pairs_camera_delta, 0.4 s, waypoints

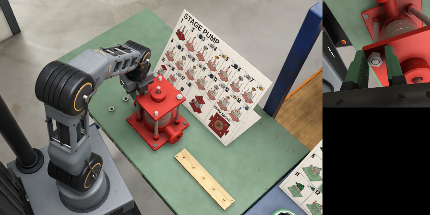R -79 -54 1279, -2 52 85, 86 -42 28, 28. Base. Camera 1254, 2 -53 -85

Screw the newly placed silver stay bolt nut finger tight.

position x=+0 y=+1 z=+0 rotation rx=+1.0 ry=-27.8 rz=-45.7 | base forward=+0 left=+0 turn_left=+0.0
